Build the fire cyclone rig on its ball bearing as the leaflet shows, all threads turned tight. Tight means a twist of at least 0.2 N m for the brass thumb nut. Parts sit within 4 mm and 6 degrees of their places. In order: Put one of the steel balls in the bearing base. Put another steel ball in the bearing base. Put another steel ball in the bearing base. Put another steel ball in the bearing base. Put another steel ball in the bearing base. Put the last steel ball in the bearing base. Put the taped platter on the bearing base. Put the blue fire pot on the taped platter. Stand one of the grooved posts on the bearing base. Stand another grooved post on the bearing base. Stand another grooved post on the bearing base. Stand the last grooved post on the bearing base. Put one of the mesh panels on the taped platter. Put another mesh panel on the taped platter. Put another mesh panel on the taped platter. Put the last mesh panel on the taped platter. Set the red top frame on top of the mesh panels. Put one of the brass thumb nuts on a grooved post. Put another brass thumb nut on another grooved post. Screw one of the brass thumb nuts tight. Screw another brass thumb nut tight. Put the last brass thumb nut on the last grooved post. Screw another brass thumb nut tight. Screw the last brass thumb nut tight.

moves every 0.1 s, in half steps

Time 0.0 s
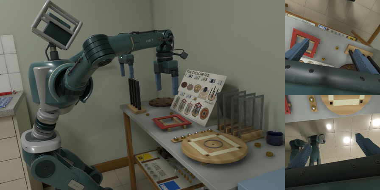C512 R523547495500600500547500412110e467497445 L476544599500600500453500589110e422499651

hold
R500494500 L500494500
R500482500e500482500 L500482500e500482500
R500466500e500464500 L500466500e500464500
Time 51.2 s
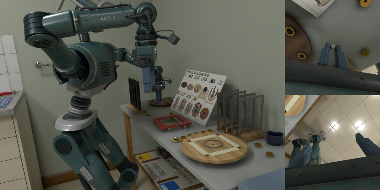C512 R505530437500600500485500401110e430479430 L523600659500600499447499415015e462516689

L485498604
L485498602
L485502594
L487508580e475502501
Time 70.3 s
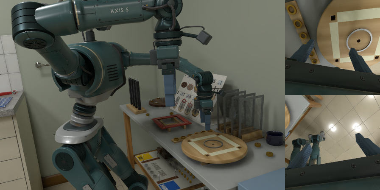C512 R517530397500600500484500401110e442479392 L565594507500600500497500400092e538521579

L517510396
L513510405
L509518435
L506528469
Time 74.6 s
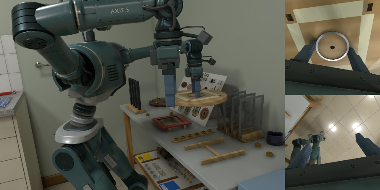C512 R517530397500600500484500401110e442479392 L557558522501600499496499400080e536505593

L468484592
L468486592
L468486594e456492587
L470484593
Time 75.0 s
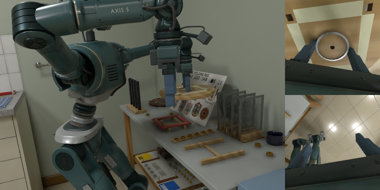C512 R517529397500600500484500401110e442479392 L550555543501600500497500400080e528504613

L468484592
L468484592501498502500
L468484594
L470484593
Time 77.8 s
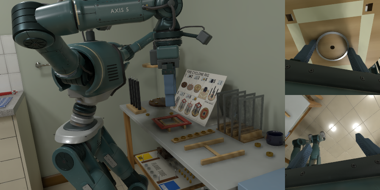C512 R517529398500600500484500401110e442479392 L533536690501600499501499400080e475512651

L504536580
L501562556502498501500
L502580531
L502590514
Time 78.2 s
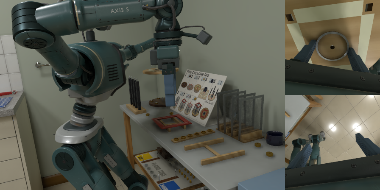C512 R517529398500600500484500401110e442479392 L533552701501600499502499400080e480512649

L503592503
L503592497
L503592497
L501592498
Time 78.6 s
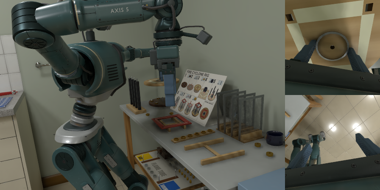C512 R517529398500600500484500401110e442479392 L534573701501600499502499400080e477514650

L502590499
L502582499
L502572499
L500554500502500499500
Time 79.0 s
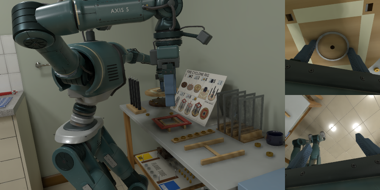C512 R517529398500600500484500401110e442479392 L534592701501600499502499400080e482517649

L498540501
L498518501
L500502500
hold
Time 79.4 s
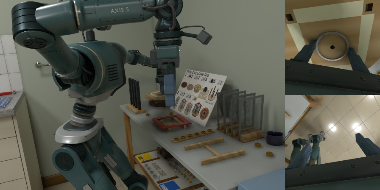C512 R517529398500600500484500401110e442479392 L534596701501600500502500400080e484519648

L499494498
hold
hold
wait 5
L499498498
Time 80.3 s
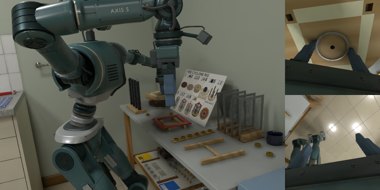C512 R517529398500600500484500401110e442479392 L534596701501600500502500400080e484519648

L499502498500502500500
L499504498
L499506498
L499506498
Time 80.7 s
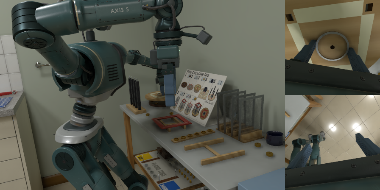C512 R517529398500600500484500401110e442479392 L534598701501600499501499400080e484519648

L498506501
L500506500
L500506500
L500504500
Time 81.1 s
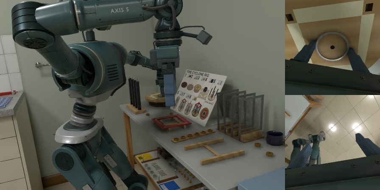C512 R517529398500600500484500401110e442479392 L534601700501600499501499400080e485521648

L500504500
L500504500
hold
hold
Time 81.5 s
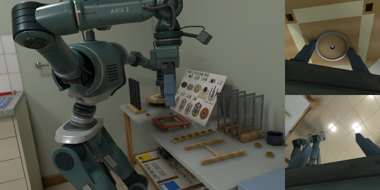C512 R517529398500600500484500401110e442479392 L534603701501600499501499400080e487522647

hold
hold
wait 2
L500492500
hold
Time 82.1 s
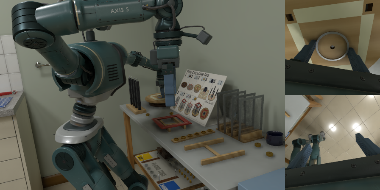C512 R517529398500600500484500401110e442479392 L534602701501600499501499400080e486522647

hold
hold
L500500500500500500511
hold
hold
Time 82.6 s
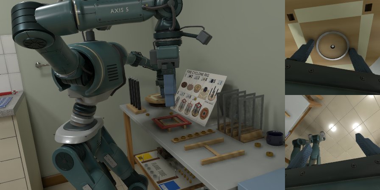C512 R517530397500600500484500401110e442479392 L534602701501600500501499400091e487522647

hold
L499488498
L499464498
L499450482
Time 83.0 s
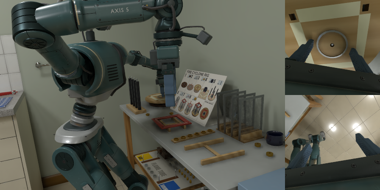C512 R517530397500600500484500401110e442479392 L534598700501600500501500400091e485520648

L502452454
L502456433500498500500
L504456416
L505458405498496501500
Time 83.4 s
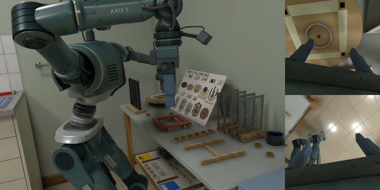C512 R517530397500600500484500401110e442479392 L534588687501600500502500400091e470513651

L506460401
L504462401498498501500
L504462401499498502500e469496500
L505460399e484502500
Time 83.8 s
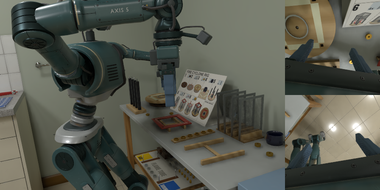C512 R517530397500600500484500401110e442479392 L535579666501600500504500400091e461510652

L506460401498498501500e492502500
L504462403498496501500
L504462401
L506460401500498500500
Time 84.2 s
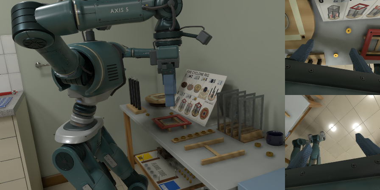C512 R517530397500600500484500401110e442479392 L536570645501600500506500400091e460510652

L506460401500498500500
L504462403498496501500
L504462403
L506460403498498501500
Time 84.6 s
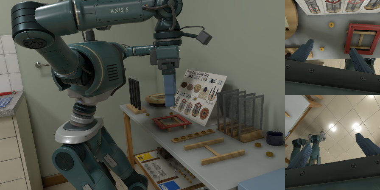C512 R517530397500600500484500401110e442479392 L536561623501600500508500400091e466511652

L506458403
L506460403500496500500
L505460405
L504460403499498502500
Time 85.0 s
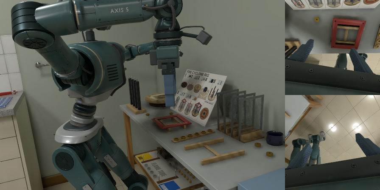C512 R517530397500600500484500401110e442479392 L537552602501600501510500401091e480513649

L504460403499498502500
Re498500501 L504460403498496501500e587494463
L505460405e584486458
L504462410500498500500
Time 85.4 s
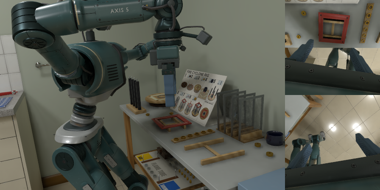C512 R517530397500600500484500401110e442479392 L538543581500600500512500401091e499512642

L503472429
L503482449498498501500e539484470
L502490477
L500496494
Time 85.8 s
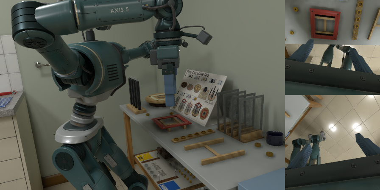C512 R517529397500600500484500401110e442479392 L539539570500600500514500401091e509509635

L500500500500500500500
hold
hold
B500500505
B500499512
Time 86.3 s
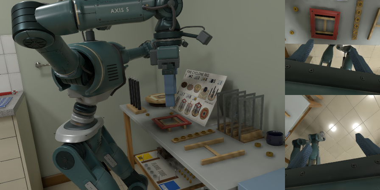C512 R517530398500600500484500401110e443479392 L538538570500600500514500401091e509509635

B500498520
B500496528
B499496536
B499495543
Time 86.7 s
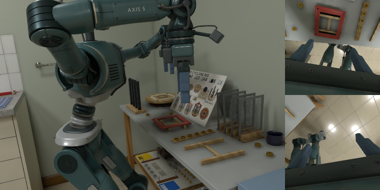C512 R527530403500600500492500400110e453479391 L534539577500600500522500402091e499509639

B500494549
B500493556
B500493562
B500493566
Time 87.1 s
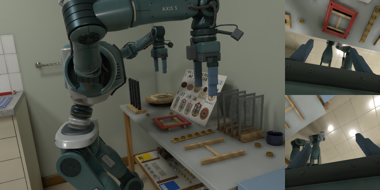C512 R545530417500600500509500400110e474479393 L522539589500600500538500408091e478509645

B500492570
B500491575
B500491578
B500491581
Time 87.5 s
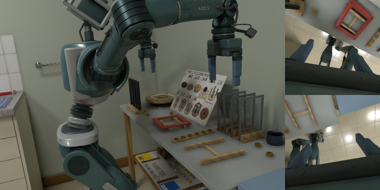C512 R565530439500600500531500405110e501479400 L504539602500600500558500418091e448509646

B499491581
B499490583
B500490583
B500490582
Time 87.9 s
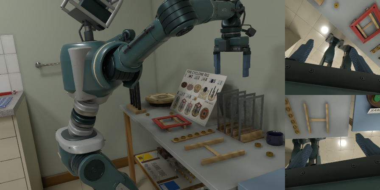C512 R580529469500600500554500416110e528479415 L481538611500600500576500436091e415509640

B500491579
B500491577
B500492574
B500492570
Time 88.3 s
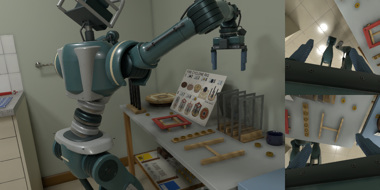C512 R588530500500600500572500431110e550479435 L458539615500600500589500455091e387509627

B500492566
B500493561
B500494555
B499495548
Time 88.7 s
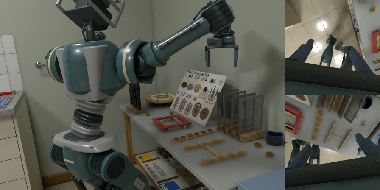C512 R588530525500600499584500446110e563479454 L439539614500600500596500473091e368509613

B499495542
B500496535
B500497527
B500498519
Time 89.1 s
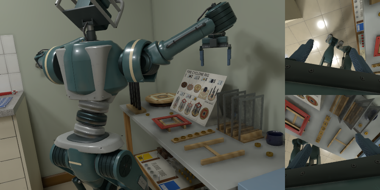C512 R586530540500600500589500455110e569479467 L428539611500600500599500484091e357509603

B500498511
hold
hold
hold
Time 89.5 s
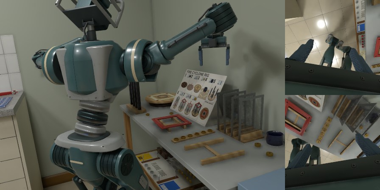C512 R586530542500600500590500457110e571479469 L427539611500600500599500486091e356509601

hold
hold
R502500499
R505498496
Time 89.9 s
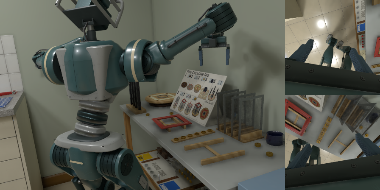C512 R586529542500600500590500457110e571479469 L427539611500600500599500486091e356509601

R508498492500502500500
R511498489501504498500e497500488
R517496485501504498500e494498485
R519494480501506498500e495502483
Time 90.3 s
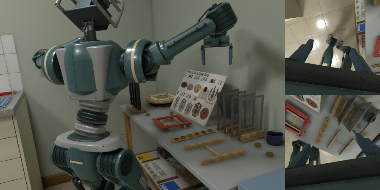C512 R589529539501600501589499455110e570479466 L427539611500600500599500486091e356509601

R523494477501506498500e497506480
R526494474501506498500e496506478
R527496470502508499500e493506475
R528498467504508499500e492510473
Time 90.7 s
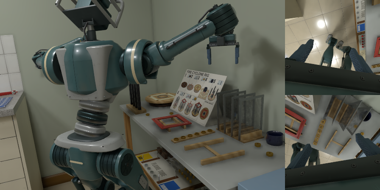C512 R595528533502600502586499450110e569481462 L427539611500600500599500486091e356509601

R530498465504508499500e494514472
R531500462502508499500e494514472
R530502460502508499500e494516472
R530506460504508499500e494520471
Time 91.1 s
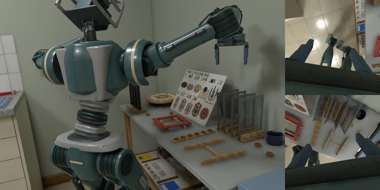C512 R601528525503600505583500445110e568484455 L427539611500600500599500486091e356509601

R530508458504510499500e494520472
R526512460502508501500e497526474
R524516460503506503500e497530476
R525520462503506503500e498530478
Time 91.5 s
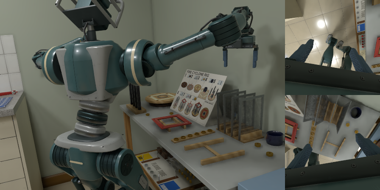C512 R607531516502600508580503440110e567490449 L427539611500600500599500486091e356509601

R523522464503506503500e498532480
R520524467503504503500e499534482
R517528472503502503500e503536489
R516530477502502506500e504536493
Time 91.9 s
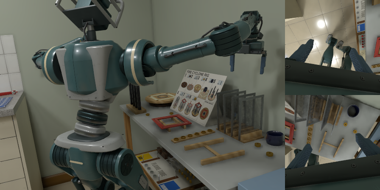C512 R611537509499599510578507438110e567497445 L427539611500600500599500486091e356509601

R514530482502500506500e505538495
R513532486501498504500e505538496
R510530493501498504500e507530502
R510530497501496504500e507532504
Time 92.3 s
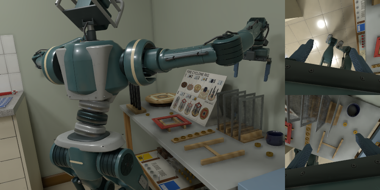C512 R614543507495599511579511439110e568505445 L427539611500600500599500486091e356509601

R510528499501496504500e508532506
R509524504501494504500e508528508
R508522506499494502500e512522513
R507520510498492501500e512520513
